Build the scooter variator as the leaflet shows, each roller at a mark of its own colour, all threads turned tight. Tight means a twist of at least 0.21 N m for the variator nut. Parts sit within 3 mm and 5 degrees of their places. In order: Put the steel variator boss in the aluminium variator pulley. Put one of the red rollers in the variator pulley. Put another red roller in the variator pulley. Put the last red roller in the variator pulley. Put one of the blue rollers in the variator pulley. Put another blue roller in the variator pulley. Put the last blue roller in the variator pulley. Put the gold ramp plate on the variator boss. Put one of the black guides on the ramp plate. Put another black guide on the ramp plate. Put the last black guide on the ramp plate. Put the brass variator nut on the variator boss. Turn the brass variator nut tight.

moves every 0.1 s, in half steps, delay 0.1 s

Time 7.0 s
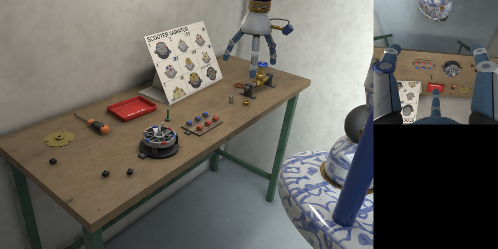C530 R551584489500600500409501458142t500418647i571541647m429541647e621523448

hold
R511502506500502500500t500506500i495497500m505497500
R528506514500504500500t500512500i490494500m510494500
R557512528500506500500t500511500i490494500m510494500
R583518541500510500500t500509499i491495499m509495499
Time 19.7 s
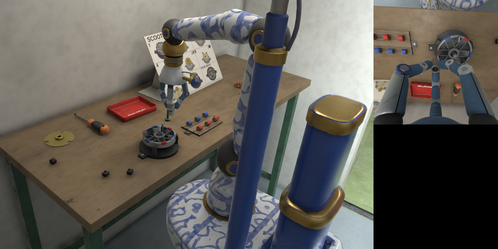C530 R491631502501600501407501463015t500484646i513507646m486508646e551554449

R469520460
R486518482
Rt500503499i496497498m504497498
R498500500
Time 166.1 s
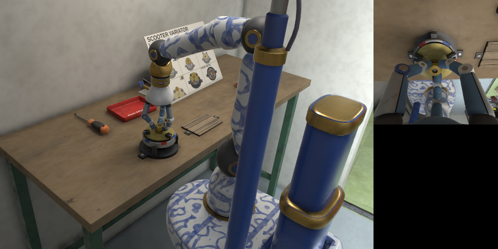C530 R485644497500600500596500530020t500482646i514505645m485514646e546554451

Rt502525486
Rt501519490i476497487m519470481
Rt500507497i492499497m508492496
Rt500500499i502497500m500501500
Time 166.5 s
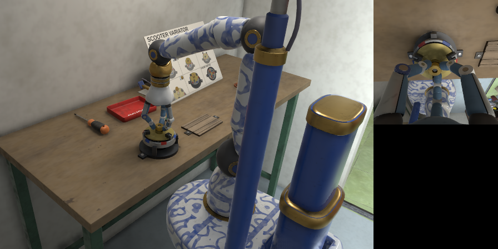C530 R485644497500600500596500529021t500482646i511511645m485514646e546554451

Rt500499500i502498500m498500500
R498500498t500498500i502497500m497499500
Rt500498500i502497499m497499500
Rt500494500i506499499m495500500
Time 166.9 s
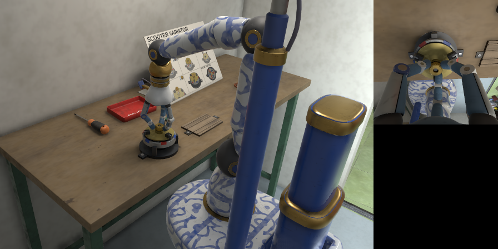C530 R485644496500600500596500528026t500480646i516510646m483517647e546554451

Ri508502500m494499500
Ri507504501m495498500
Rt500498501i503503501
R500496500
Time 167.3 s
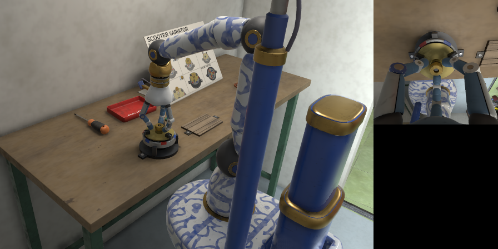C530 R485644496500600500596500528037t500474646i524512646m477515647e546554451

R500480500t500499500
R500460500500492500500t500497500i502502500m498500500e520502505
R500442500500464500500t500492500i507505500m493503500e525502507
R500434500500434500500t500489500i509506500m491505500e523502507
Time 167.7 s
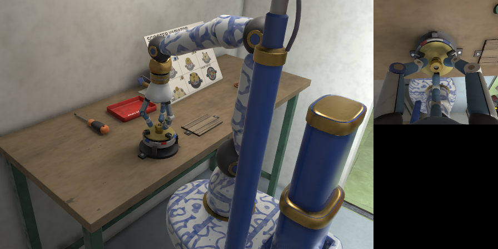C530 R485639496499600500595500533040t500472647i524514646m476514647e550554452

R500432500500416498500t500492500e519502507
R500434500500412498500
R500450500500430500500
R500466500500452500500
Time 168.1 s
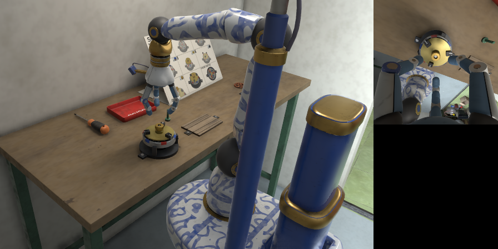C530 R485625496500600500561500579059t500462647i533519646m468519647e554555453

R500484500500476498500
hold
hold
hold
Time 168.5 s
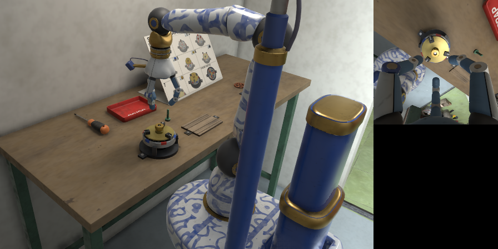C530 R485622496500600500548500588059t500462647i533519646m468519647e553555453

hold
hold
hold
hold
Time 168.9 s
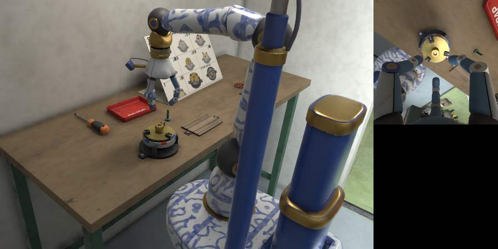C530 R485622496500600500548500588059t500462647i533519646m468519647e553555453

hold
hold
hold
hold
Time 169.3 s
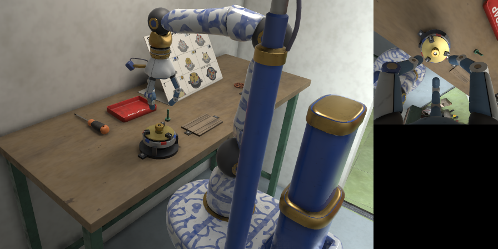C530 R485622496500600500548500588059t500462647i533519646m468519647e553555453

done
